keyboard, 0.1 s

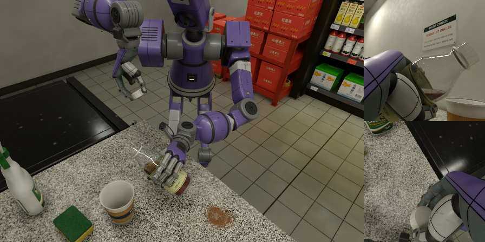R -133 400 622, 51 80 -30, -79 58 20, 34, tips 15 22 124, 25 70 125, 7 72 126, -10 43 56. L -71 539 405, -58 36 -73, -30 74 61, 45, tips 20 -26 121, 22 -104 125, 4 -68 123, -14 -70 120. Camera 658, 1 64 77, 100 -1 0

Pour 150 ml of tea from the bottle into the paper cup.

R> x15 L> d1 s20 q2 l2 x15
